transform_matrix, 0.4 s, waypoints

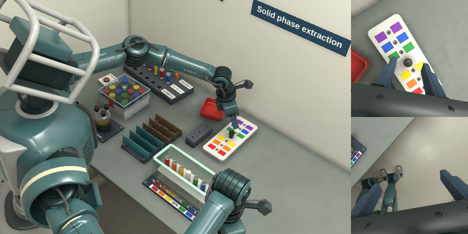R 382 -380 276, 0 0 -100, 0 -100 0, 110. L 687 157 103, 33 -9 -94, -24 -97 1, 46. Base. Camera 59 -855 1188, 27 68 -68, 95 -32 6
right matrix: 1.000 0.000 0.002 0.382 0.000 -1.000 -0.004 -0.380 0.002 0.004 -1.000 0.276; gripper: 0.110
left matrix: 0.914 -0.237 0.328 0.687 -0.219 -0.971 -0.090 0.157 0.340 0.011 -0.940 0.103; gripper: 0.046
base: 0.000 0.000 0.000

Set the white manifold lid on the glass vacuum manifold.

right matrix: 1.000 0.000 0.002 0.381 0.000 -1.000 -0.004 -0.380 0.002 0.004 -1.000 0.277
left matrix: 0.915 -0.236 0.328 0.687 -0.219 -0.972 -0.090 0.156 0.340 0.011 -0.940 0.037
